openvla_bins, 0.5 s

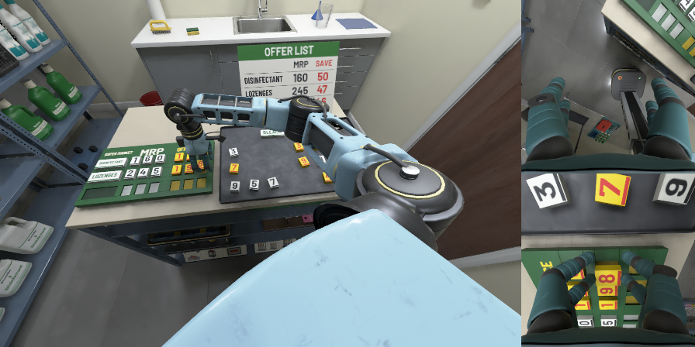R -193 -37 607, 0 58 82, 11 81 -57, 35, tips 19 -25 131, 19 26 131, -19 26 132, -19 -26 131. L -478 86 245, 0 58 81, 77 -52 37, 112, tips 19 66 131, 19 -66 131, -19 -66 131, -19 66 131. Base. Head -40 54. Camera 528, 0 -58 -81

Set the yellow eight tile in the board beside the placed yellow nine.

128 132 136 128 127 126 87 128 127 128 128 129 129 128 130 127 128 126 127 128 128 128 128 128 128 255 128 128 128 128 128 128 128 128 128 128 128 128 128 128 128 128 128
